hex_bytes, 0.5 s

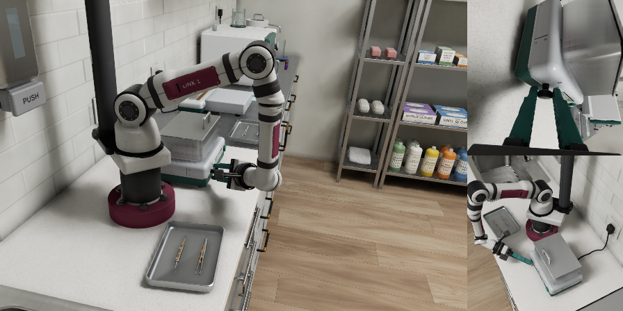R -21 539 973, -51 38 77, 11 -86 50, 23. Camera 587, 2 44 90, 100 -5 0

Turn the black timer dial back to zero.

7FD7FA8037F77FE7F8854
